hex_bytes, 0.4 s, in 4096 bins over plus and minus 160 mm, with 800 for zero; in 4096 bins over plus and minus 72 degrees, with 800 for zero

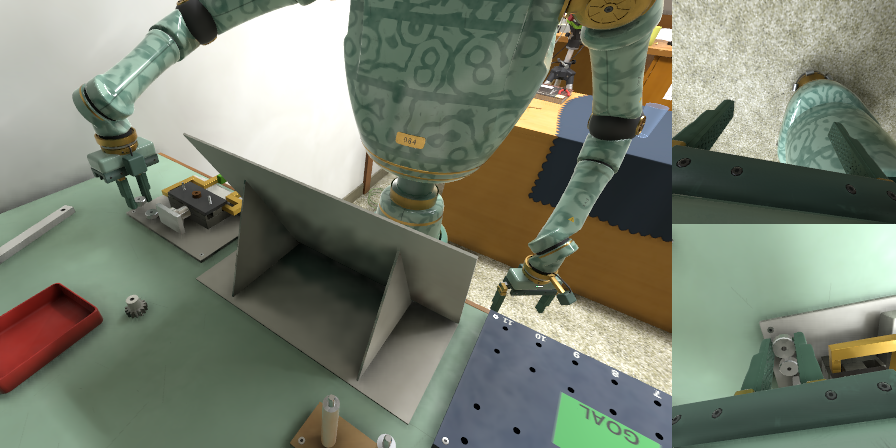R -405 439 629, 0 100 0, 55 0 84, 24. L 492 690 571, 0 100 0, -100 0 -6, 110. Base. Camera 1277, 3 61 79, 100 -4 0

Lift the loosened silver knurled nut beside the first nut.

8028058AC7FC7FD818FF1800800800800800800000800800800
